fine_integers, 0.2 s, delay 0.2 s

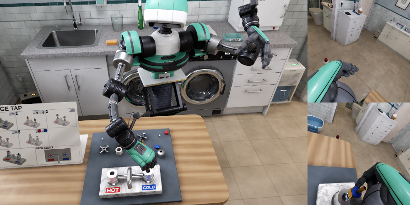R 660 -283 143, -6 6 -100, 71 71 0, 11, tips 15 27 124, 17 61 125, 6 45 62, -10 43 56, -22 42 51. L 525 191 480, 43 -65 -63, -72 -67 19, 96, tips 15 12 123, 21 -106 124, 4 -106 125, -13 -107 122, -28 -104 102. Base. Camera 1210 -414 923, -75 22 -63, 28 96 -1
66022,-28301,14301,-11724,-28251,-524,1072,1479,2725,12393,1718,6127,12545,604,4465,6248,-1022,4336,5558,-2208,4197,5086,52526,19132,48037,22942,-8838,9580,9600,1504,1197,12309,2112,-10564,12424,398,-10617,12530,-1256,-10691,12154,-2814,-10437,10222,0,0,0

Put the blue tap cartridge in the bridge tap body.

65552,-28164,13297,-11726,-28244,-532,0,1716,4912,11701,1957,3986,11709,604,4468,6239,-1034,4364,5531,-2167,4201,5101,52530,19146,48033,22942,-8838,9583,9600,1502,1195,12310,2112,-10562,12425,398,-10616,12531,-1257,-10692,12153,-2815,-10436,10223,9,4,1
